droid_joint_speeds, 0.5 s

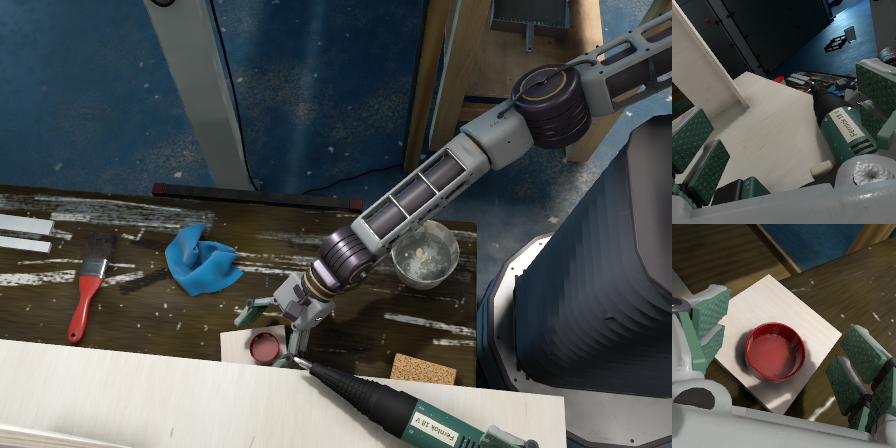R joints 62 -13 -76 29 -119 19 -2, 786 219 55, 61 56 -56, 68 -73 1, 93. L joints -27 28 44 135 93 -48 130, 481 413 349, 90 -43 -7, -43 -88 -19, 112. Torso joints 261. Camera 602 428 1075, 7 -40 -91, -99 -10 -3

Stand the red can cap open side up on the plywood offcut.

[0.00, 0.45, -0.06, 0.83, -0.60, 0.26, 0.76, 0.17, 0.00, 0.00, 0.00, 0.00, 0.00, 0.00, 0.00, 0.00, 0.000]
